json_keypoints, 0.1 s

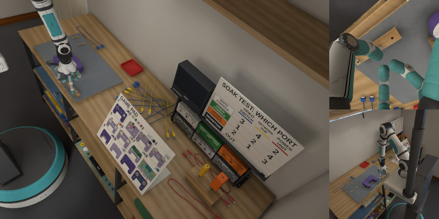R 437 -95 887, 1 0 -100, 100 -4 1, 17, tips 0 -17 133, 112 -36 130, 9 13 133, -10 13 133, -112 -36 129. Base. Camera 40 -1109 1983, 51 37 -78, 73 -66 17
{"arm": {"points": [435.9, -96.0, 1006.7, 418.2, -94.7, 886.6, 455.0, -96.1, 886.8], "thumb": [0.0, -16.5, 133.0], "index": [111.8, -36.4, 130.2], "middle": [9.4, 13.4, 132.6], "ring": [-9.8, 13.1, 132.5], "little": [-112.3, -36.5, 129.4]}, "base": [0.0, 0.0, 0.000]}

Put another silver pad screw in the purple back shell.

{"arm": {"points": [434.8, -106.4, 1005.3, 416.8, -105.9, 885.2, 453.8, -107.3, 885.4], "thumb": [0.0, -16.6, 133.0], "index": [113.8, -37.1, 127.8], "middle": [9.8, 13.0, 132.6], "ring": [-10.0, 13.0, 132.5], "little": [-112.4, -36.4, 129.3]}}
